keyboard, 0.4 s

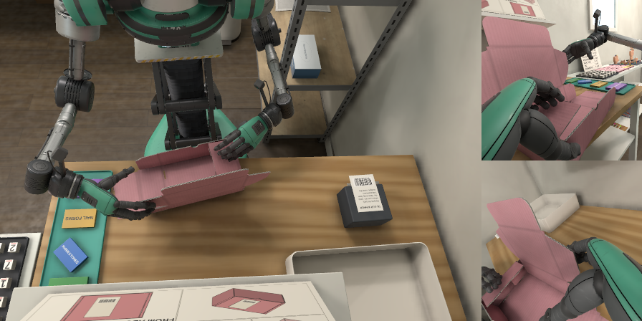R -219 750 273, 70 52 48, 55 2 -83, 96, tips 15 -12 123, 21 105 124, 4 107 125, -13 107 122, -28 105 102. L -9 832 454, -75 64 -16, 30 55 78, 70, tips 15 -4 125, 21 -89 126, 4 -90 125, -12 -91 121, -28 -92 108. Base. Camera 1696, 5 90 43, 100 -5 0

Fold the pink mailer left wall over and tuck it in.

R> a10 r5 w27 k1 q2 index 0 -5 1 L> a3 f2 s5 i6 l6
